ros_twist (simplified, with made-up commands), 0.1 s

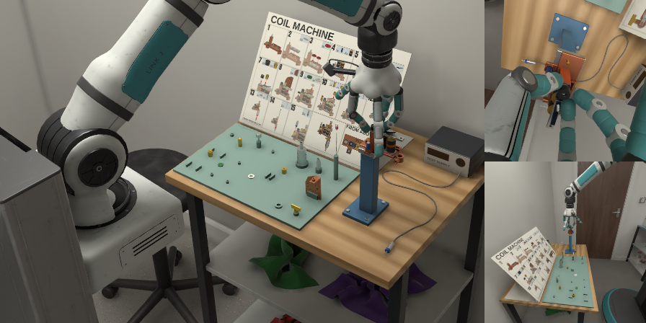R 672 -120 236, 0 0 -100, 86 -50 1, 19, tips 0 -17 147, 112 -36 129, 10 14 146, -8 17 147, -112 -36 130. Base. Camera -444 -944 1162, 54 60 -59, 71 -70 -6

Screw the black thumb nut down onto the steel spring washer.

twist: {linear: {x: 0.000, y: 0.000, z: 0.000}, angular: {x: 0.00, y: -0.01, z: 0.81}}
gripper: {position: 0.018}
thumb: {thumb_x: 0.000, thumb_y: 0.000, thumb_z: 0.000}
index: {index_x: 0.000, index_y: 0.000, index_z: 0.000}
middle: {middle_x: 0.000, middle_y: 0.000, middle_z: 0.000}
ring: {ring_x: 0.000, ring_y: 0.000, ring_z: 0.000}
little: {little_x: 0.000, little_y: 0.000, little_z: 0.000}
cmd_vel: {linear: {x: 0.000, y: 0.000}, angular: {z: 0.00}}
